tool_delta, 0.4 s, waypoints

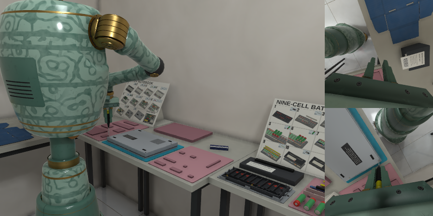R -278 385 1376, 1 100 2, -91 2 -42, 13. L -640 307 1475, 0 100 1, -25 -1 97, 22. Base. Camera 506, 0 22 97, 100 -1 0

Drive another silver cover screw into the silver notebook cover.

R500499500499499387488 B500500500
